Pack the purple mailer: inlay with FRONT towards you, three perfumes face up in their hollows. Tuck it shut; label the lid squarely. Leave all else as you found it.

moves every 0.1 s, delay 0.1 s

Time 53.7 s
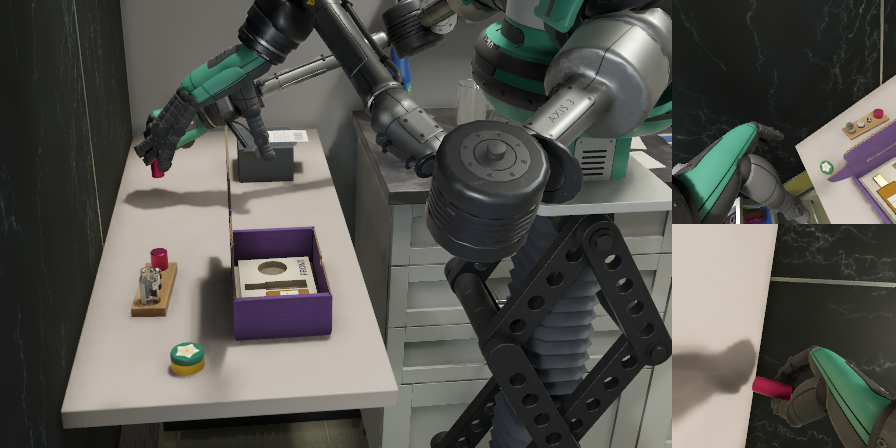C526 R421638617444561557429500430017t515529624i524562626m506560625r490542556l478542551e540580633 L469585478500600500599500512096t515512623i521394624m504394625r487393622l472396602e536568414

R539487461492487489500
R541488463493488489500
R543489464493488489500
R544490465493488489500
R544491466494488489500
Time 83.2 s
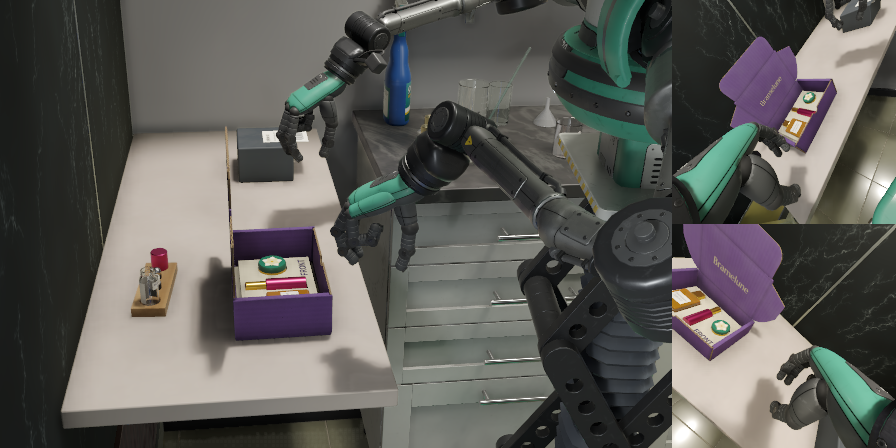C526 R493625588501600500404501471030t515524625i524569625m507570625r490540566l478539560e587564641 L518625491500600500592500460048t515485625i524422626m506422626r491460566l479461559e573580402

R496493493503484500500 L493494498497515500500t500495500i500505500m500505500
R492492491504478499500m500501500 L488492498496522500500t500494500i500505500m500505500
R490492489505474499500 L485491498495526499500t500495500i500504500m500504500
R490491489505472500500 L483490498495527500500t500497499m500502499
R491491489505472500500 L484490498496527500500t501491498i500505499m500505499r500500499l500500499
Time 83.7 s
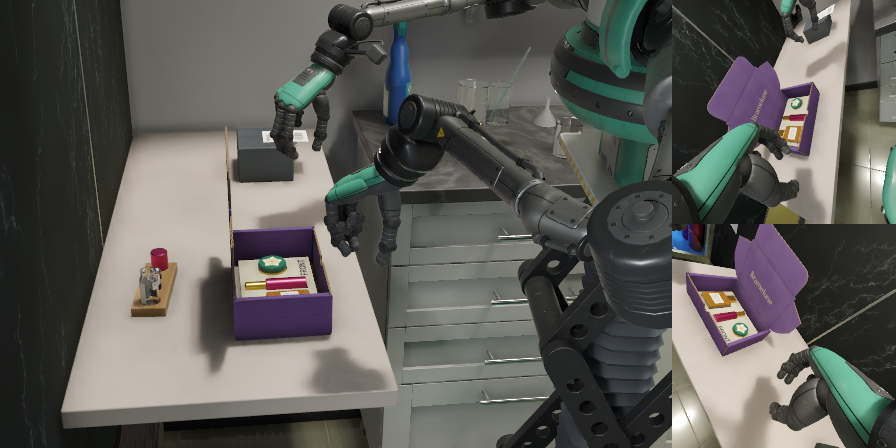C526 R490622584501600507420505440034t515522625i524571625m507571625r490540566l478539560e582566639 L513621490500600493573495432036t515479625i524428626m506428625r491460566l479461559e570576401

R492491489505472501500 L486490497496528501500t500499500i500501500m500501500r500500501l500500501
R492491489506472502500 L487491497495528502500
R492491489506472502500 L486492497495528502500l500500501
R491492490505472502500 L486493497495528502500
R491493490504472503500 L485493497496528503500
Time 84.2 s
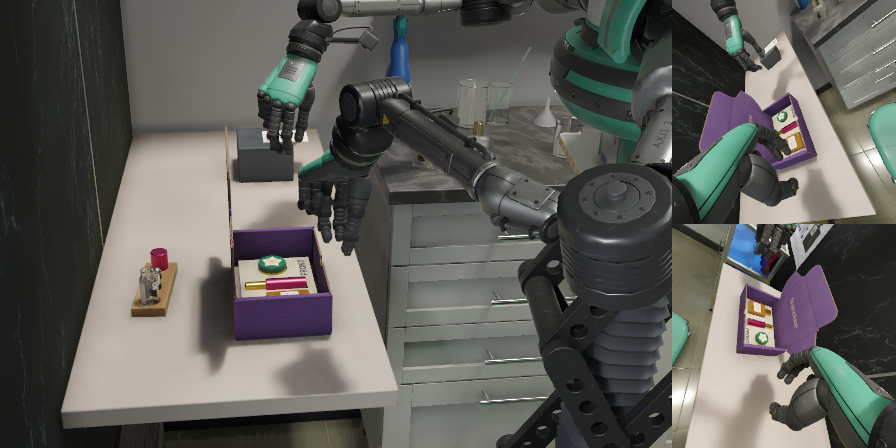C526 R485617578493599516460512409034t515522625i524571625m507571625r490540566l478539560e571569633 L505617488492599486531489406033t515477625i524429625m506429625r491460566l479461560e563573403

R492494490504472503500 L486493497496527504500
R492493490504472504500 L486493497496527504500
R492493490504472504500 L487494497497528505500
R492494490503472505500 L486494496497528505500
R492495490503472505500 L486495495497527505500
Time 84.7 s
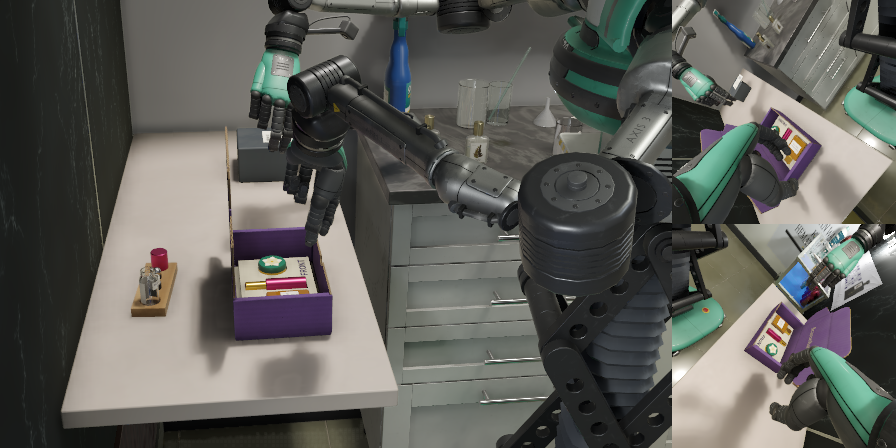C526 R480613573479596516509518402034t515522625i524571625m507571625r490540566l478539560e560570625 L497613487477596487482482403033t515478625i524429625m506429625r491460566l479461560e555573409

R492495491502472505500e484495487 L486495496498527505500
R492495491502472505500 L486495496499528505500
R492495491501472506500 L486496495499528506500
R492496491501472506500 L486496495500527506500
R492497492500472506500 L485496495500527506500
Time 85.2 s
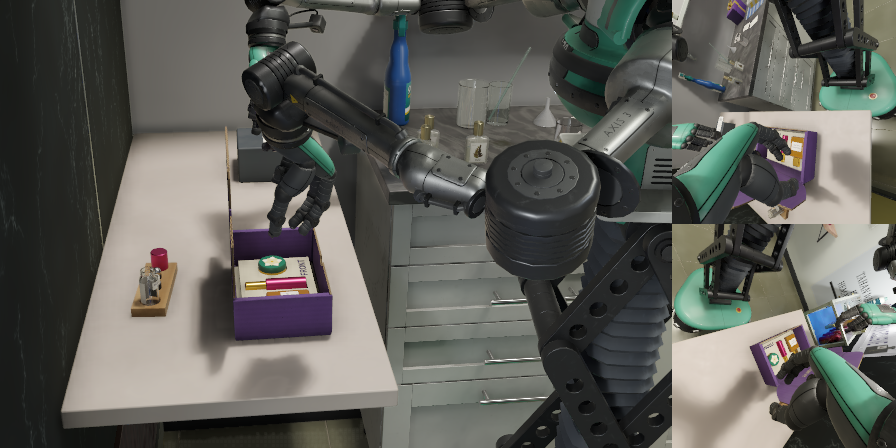C526 R475611568464593504555524420034t515522625i524571625m507571625r490540566l478539560e552569618 L489611485464593499440476424033t515478625i524429625m506429625r491460566l479461560e549572414

R491496492500472505500 L485497495500528506500
R491497492499472505500 L485498495501528505500
R491497491498472506500 L485498495502527505500e489493510
R491499492498472505500 L485498495502527505500
R491498492498474505500 L486498494502526505500
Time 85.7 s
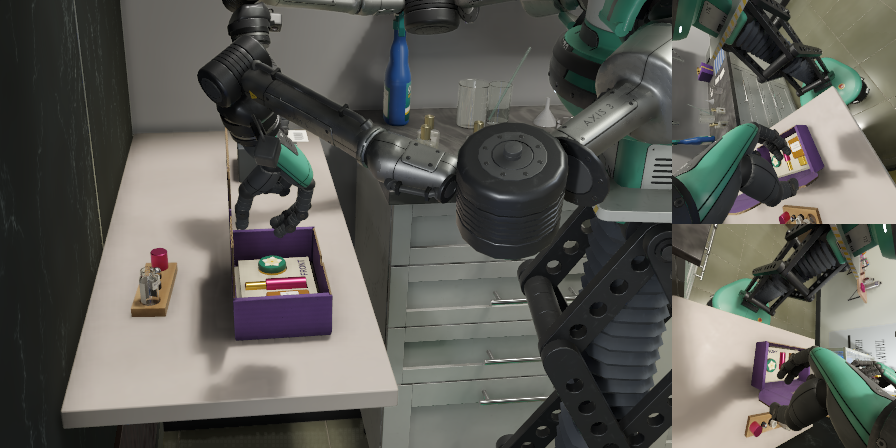C526 R470609562459589482585530457034t515522625i524571625m507571625r490540566l478539560e544567609 L480609483460589521413470461033t515478625i524429625m506429625r491460566l479461560e543571420

R493499493498479504500 L489499496502521504500
R495498496499486503500 L492499497502514503500
R497499498499492502500 L496500499501508502500
R499499499500496501500 L498500499500504501500
L499499500
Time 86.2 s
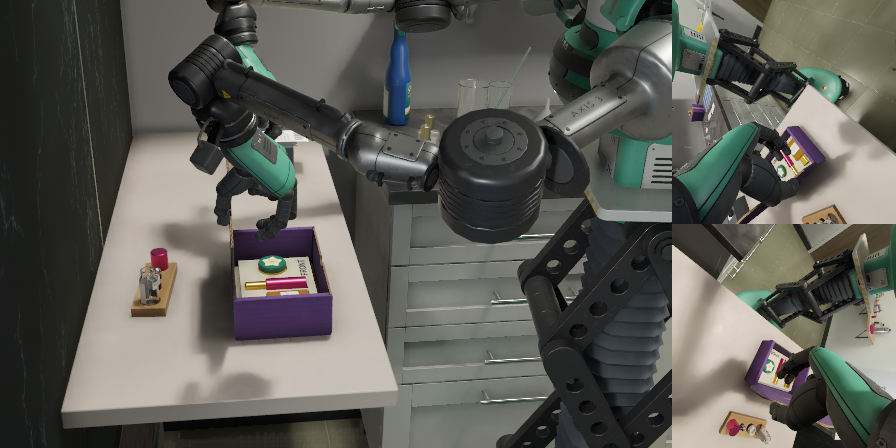C526 R467609560462586468592534482034t515522625i524571625m507571625r490540566l478539560e540564603 L476609482463586535407466487033t515478625i524429625m506429625r491460566l479461560e539569424

R500500500
R500500500500500500500
L500500500500500500500
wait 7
R498504499t500505500i500496500m500496500 L498504502t500498500i500501500m500501500
R496510497 L496510504t501493499i500503500m500503500r500500499l500500499
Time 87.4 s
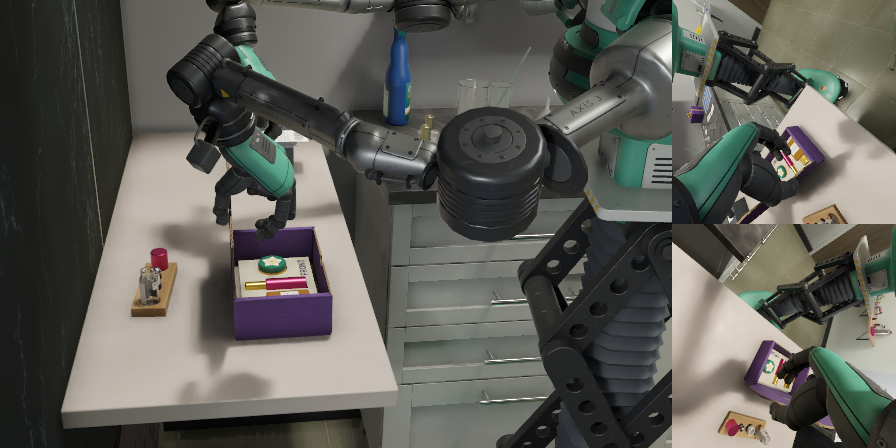C526 R467609559462587468592534483034t515522625i524571625m507571625r490540566l478539560e540564602 L476609482464587535407466488033t515478625i524429625m506429625r491460566l479461560e539568424

R494516495 L493515506t500497500m500502500
R493518495t501505499m500497499r500500499 L491516506t500495499m500502499
R493519494t501500500m500499500r500501500 L491517507t500489497i499506498m500505498r499500498l501500498
R493518494499500500500t500499500r500501500 L493517507t500499500i500502500m500501500r499500500l501500500
R495514496r500500501 L495513505t500495499i500504499m500503500r500500499l500500499
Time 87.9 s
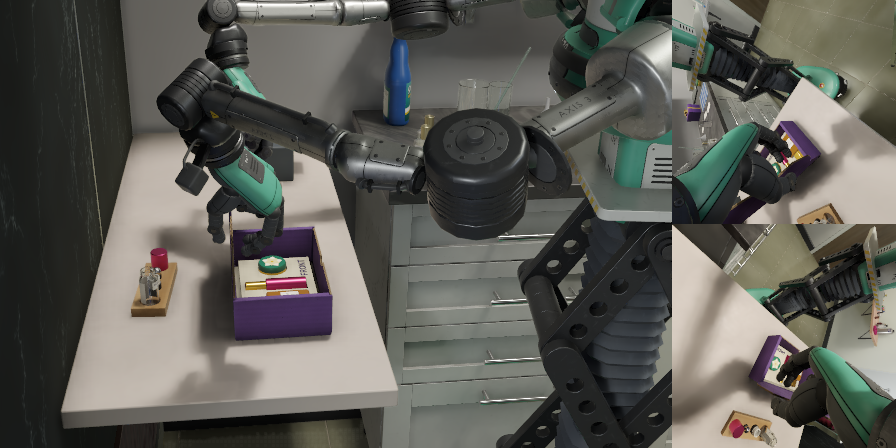C526 R464618557462587467592534483024t516528624i524567625m507566625r490540566l478539560e538566596 L472617486464587535407466488018t515467623i523435625m506434624r490460565l479461558e537571429

R497508497 L497508503t500506502i501498501m500499501r500500502l500500501
R499503499 L498503502r500500501
R500501500
R500500500r500500499 Li500499500
hold
hold
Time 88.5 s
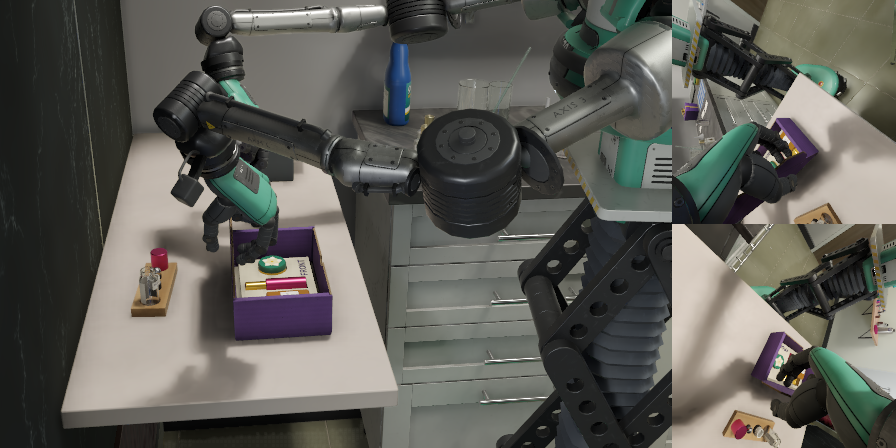C526 R462621556462586467592534483025t515527624i524567625m507567625r490540566l478539560e537566593 L470620487464587535407466488024t515473625i524433625m506434625r490460566l479461559e536572432

hold
Rt500505500i500496500m500495500 Lt500494500i500505500m500504500
hold
Rt500505500i500496500m500494500 Lt500494500i500505500m500504500
Rt500504500i500496500m500494500 Lt500495500i500505500m500504500
Rt500504500i500496500m500494500 Lt500495500i500505500m500504500
Rt500504500i500496500m500494500 Lt500495500i499500500m500504501
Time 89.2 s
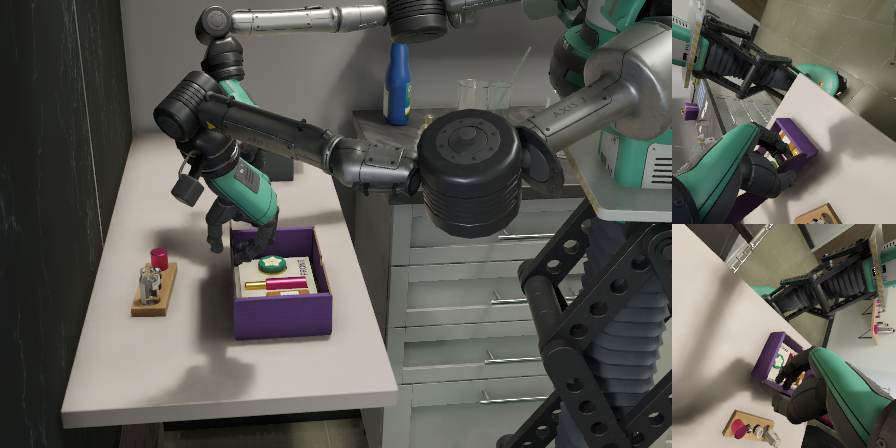C526 R462621556462586467592534483014t515532624i524562625m507560626r490540566l478539560e537566593 L470620487464587535407466488012t515466625i524438626m506438625r490460566l479461559e536572432

Rt500504500i500496500m500494500 Lt500495500m500504501
Ri500496500m500499499 Lt500495500m500505500
Rt500499500i500496500 Lt500495500m500506500
Ri500495500 Lt500496499i500502500m500503499
Ri500495500 Lt501489495i500506498m500505496r500499498l500500499
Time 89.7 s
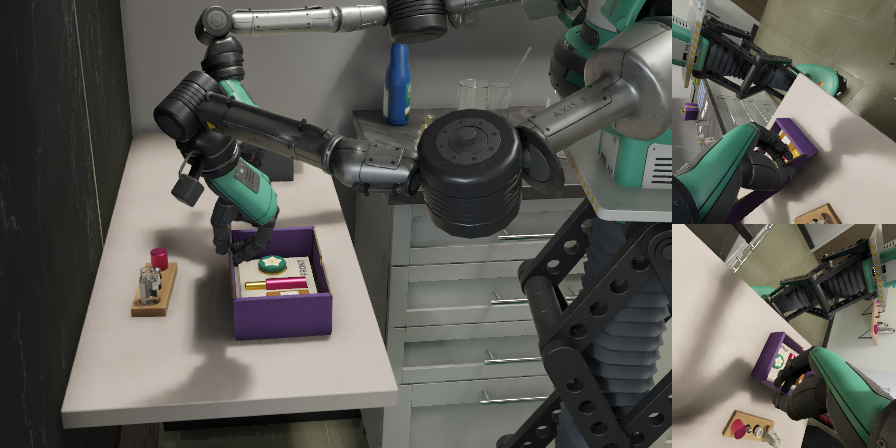C526 R463621556462586467592534483006t515535625i524556625m507556626r490540566l478539560e537566593 L470620487464587535407466488003t515460625i523439626m506444626r490460566l479461559e536572432

Rt500502499 Lt501482492i499509497m500509494r500500497l500500497
Rt501510498i499498499m499497499r500500499l501500499 Lt502481491i499509496m499511494r500500497l501500497
Rt501517495i498496497m499493497r500500497l501501497 Lt501482492i499508497r500500497
Rt502520493i498492496m499491496 Lr500500497l501499498
Rt502517493i498491496m499490495r500500497l501500497 Ll501499498
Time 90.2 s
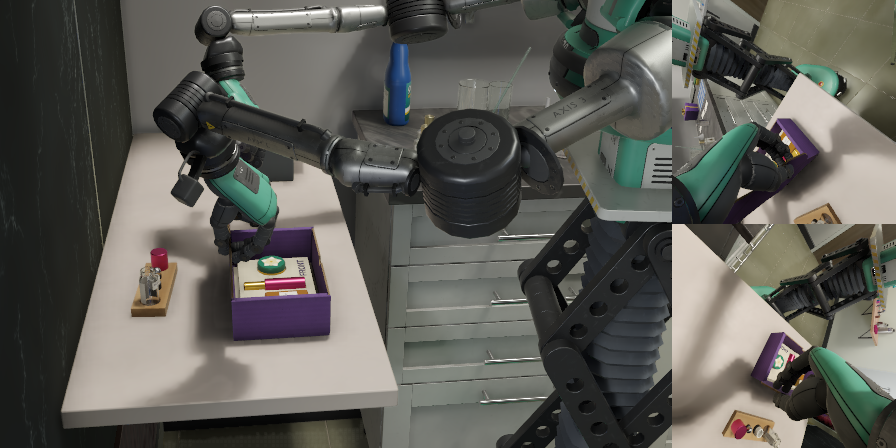C526 R463621556462586467592534483002t515538624i523553625m506556625r490540565l479539558e537566593 L470620487464587535407466488000t516457624i524442624m506444625r490460562l479461556e536572432

Ri498490496m499489495r500500497l501500498 Lr500500497l500500498
Rl501500498 Ll500500498
Rt502516494r500500497l500500498
Ri498492497l500500498 Lt501483493r500499498l500499498
hold
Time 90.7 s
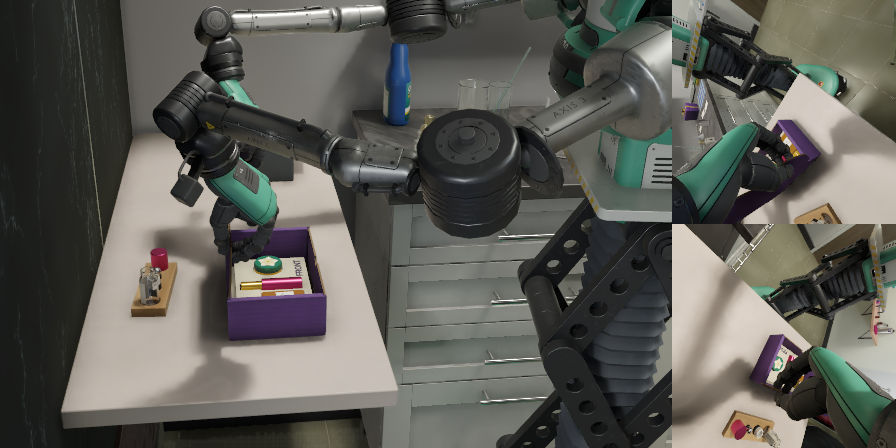C526 R463621556462586467593534483000t515539624i523552625m506555625r490540560l479539554e537566593 L470620487464587535407466488000t516457624i524442624m505444625r490460559l479460553e536572432

Rr500501498l500501498
Lr500499499l500499499
L501499500
Ri498492496r500501498l500501499
Lr499499499
hold
Rt502516494r499502499
L501499500
R501500500501504501500 L502499500500496499500
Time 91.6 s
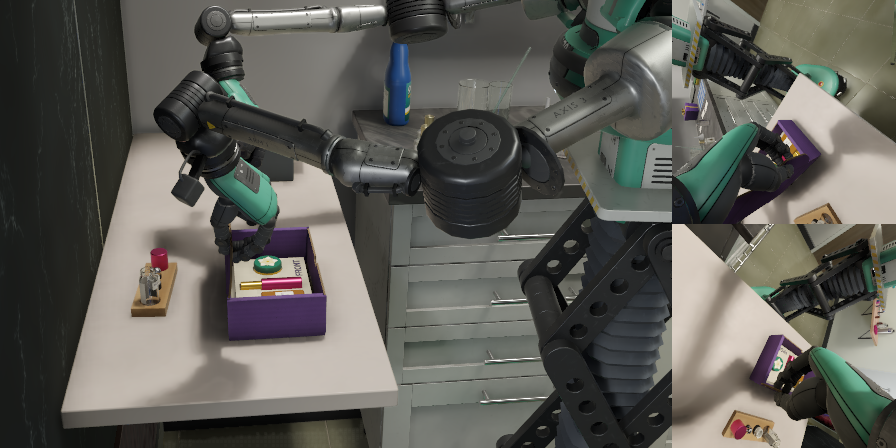C526 R463621556462586467593534483000t515539624i523552624m505555625r490542556l478541551e537566593 L470620487464587535407466488000t516457624i524442624m505445625r490458556l478458551e536572432

R503500500501507501500 L504499501500492498500
R506499500500511500500e507504518 L506499502501487497500
R507499500500514501500 L507499502501483496500
R508500499500515501500t501516494i499493497m500489494l500501500 L507499503502481496500e507503489
R508499499500515501500 L506499504502481496500
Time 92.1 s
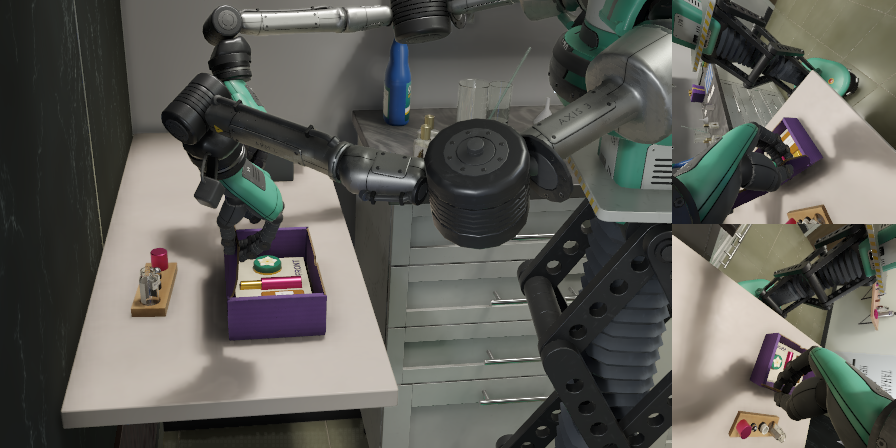C526 R464621556457586474589535470000t515538624i523552624m505555625r490543556l478541551e540568599 L472620487462588529409470471000t515457624i524443624m505444625r490458556l478458551e538574429

R507499498500515501500 L506499505502481496500
R507500496500515501500 L506500505502480496500
R507500496500515501500 L506500505503480496500
R507499495501514500500 L506499506503481497500
R507499494501514500500 L505499506504481497500
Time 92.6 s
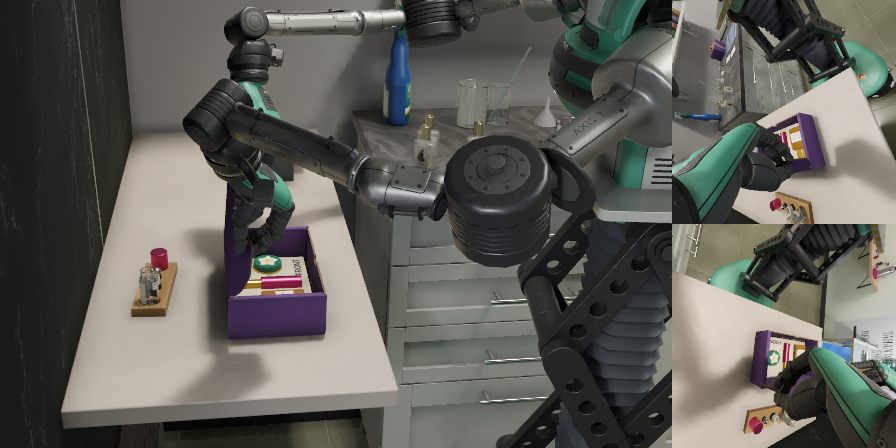C526 R468621555450586487577536447000t515538624i523551624m506554624r489543556l478542551e545572607 L475620489460590518424478439000t515457624i524444624m505444625r490458556l478458551e543576424

R507499494500515501500 L505499506504481497500
R506499494500515501500 L504499507504481497500
R505499494501514501500t500517494m499492496 L504499507504481498500
R505500493501514501500 L504500507504480498500
R505500492501514501500 L503500507504481498500
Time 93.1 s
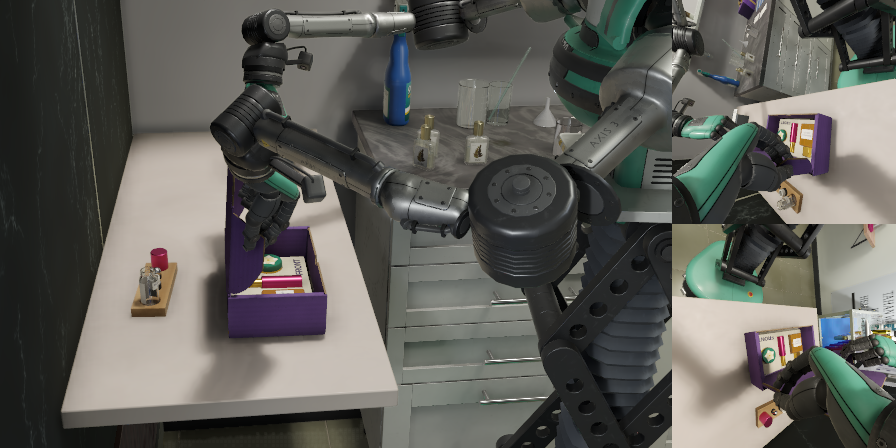C526 R470621553448585502560538429000t515538624i523551624m506552624r489543556l478542551e548573611 L478620491460591510449487415000t515457624i524444624m505445625r490458556l478458551e548578419

R505500492500515500500 L502499507504481498500
R504499492500515500500 L502499507504481499500e508500492
R504499492501515501500t499519493m500494497 L502500508505481499500
R503500492502515501500 L502499507505481499500
R502500491501517500500 L502499507505480500500
